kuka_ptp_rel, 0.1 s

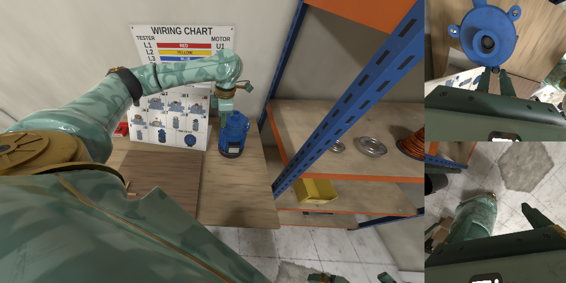R joints -10 43 -19 127 69 -114 81, 258 -288 -13, 0 -1 -100, -12 -99 1, 110. L joints 81 49 -74 100 122 -119 39, 486 260 212, 0 0 -100, -77 -64 0, 21. Torso joints 361. Base. Head 36 50. Camera 120 45 593, 52 38 -77, 59 -81 0

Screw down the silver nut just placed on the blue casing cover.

R: PTP_REL {A1 -0.03, A2 -0.05, A3 -0.03, A4 -0.08, A5 -0.12, A6 0.10, A7 -0.09}
L: PTP_REL {A1 0.57, A2 0.18, A3 -0.89, A4 0.20, A5 -0.06, A6 0.79, A7 12.12}
L: GRIP(22.5)
